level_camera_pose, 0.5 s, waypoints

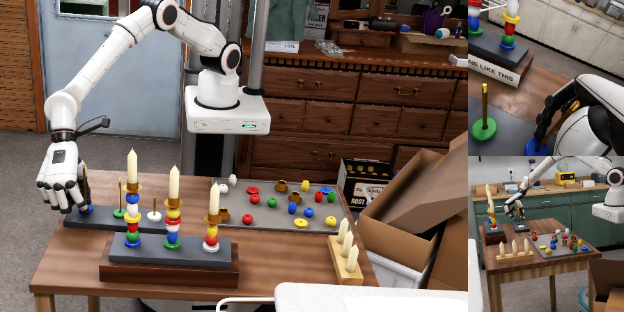R -348 831 1248, 24 97 -1, -6 0 -100, 37, tips 15 1 176, 31 59 165, 9 61 105, -14 57 94, -30 56 84. Camera 874, 4 45 89, 100 -8 0
R413708562524597499494500400037t500500500i500500500m500500500r500500500l500500500

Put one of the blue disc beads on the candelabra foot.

R413708562524597498494500400043t498494499i497498498
